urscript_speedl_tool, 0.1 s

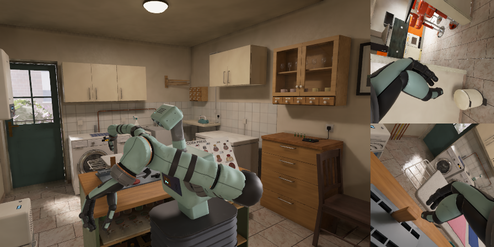R -596 424 1755, 9 99 7, -57 0 82, 15, tips 13 26 105, 18 53 105, 3 53 105. L -210 304 496, -1 93 -36, 100 1 -2, 15, tips 13 -26 105, 17 -54 105, 4 -53 105. Base. Camera 1474, 0 12 99, 100 1 0

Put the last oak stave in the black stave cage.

speedl(in_tool([0.003, 0.000, 0.123, 0.00, 0.00, 0.00]), a=5) # right
rq_move(193) # right
set_thumb([-0.001, -0.020, -0.005]) # right
set_index([0.000, 0.020, 0.000]) # right
set_middle([0.000, 0.020, 0.000]) # right
speedl(in_tool([0.000, 0.000, 0.000, 0.00, 0.00, 0.00]), a=5) # left
rq_move(208) # left
set_thumb([0.000, 0.000, 0.000]) # left
set_index([0.000, 0.000, 0.000]) # left
set_middle([0.000, 0.000, 0.000]) # left
set_base([0.000, 0.000, 0.00])
